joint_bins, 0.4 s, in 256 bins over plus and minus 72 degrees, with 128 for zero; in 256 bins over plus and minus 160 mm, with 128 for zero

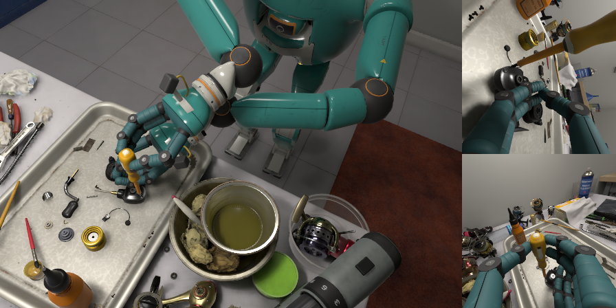R joints 146 27 -107 63 -130 78 16, 792 -29 901, 86 -37 -36, -43 -90 -9, 17, tips 0 -18 145, 12 15 146, -12 17 146. L joints 114 39 -74 76 -153 35 38, 781 -83 781, 79 -49 -37, 7 -53 85, 0, tips 0 7 145, 12 -1 145, -12 -1 146. Torso joints 231. Camera 1026 223 1375, -55 -20 -81, -46 88 9

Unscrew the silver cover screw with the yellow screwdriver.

126 117 128 109 132 135 126 3 128 128 128 128 128 128 128 129 129 128 128 128 128 128 128 128 0 128 128 128 128 128 128 128 128 128 128
